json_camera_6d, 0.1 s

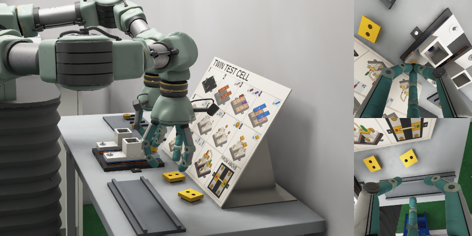R -13 94 1296, -4 96 27, -32 24 -91, 55, tips 0 -35 146, 31 17 147, -31 18 147. L -61 60 1548, -4 96 27, -100 -2 -6, 5, tips 0 10 146, 9 -5 146, -9 -5 146. Base. Camera 535, 4 -96 -27
{"right": {"position": [-0.013, 0.094, 1.296], "rotation": [0.945, 0.123, -0.303, -0.325, 0.245, -0.914], "gripper": 0.055, "thumb": [0.000, -0.035, 0.146], "index": [0.031, 0.017, 0.147], "middle": [-0.031, 0.018, 0.147]}, "left": {"position": [-0.061, 0.060, 1.548], "rotation": [0.056, 0.267, -0.962, -0.998, -0.021, -0.064], "gripper": 0.005, "thumb": [0.000, 0.010, 0.146], "index": [0.009, -0.005, 0.146], "middle": [-0.009, -0.005, 0.146]}, "base": [0.000, 0.000, 0.000]}

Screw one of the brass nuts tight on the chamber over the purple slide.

{"right": {"position": [-0.013, 0.094, 1.296], "rotation": [0.945, 0.123, -0.303, -0.324, 0.244, -0.914], "gripper": 0.055, "thumb": [0.000, -0.035, 0.147], "index": [0.030, 0.017, 0.147], "middle": [-0.031, 0.018, 0.147]}, "left": {"position": [-0.062, 0.067, 1.551], "rotation": [-0.137, 0.257, -0.957, -0.990, -0.074, 0.122], "gripper": 0.013, "thumb": [0.000, 0.015, 0.148], "index": [0.012, -0.005, 0.148], "middle": [-0.013, -0.007, 0.148]}, "base": [0.000, 0.000, 0.000]}
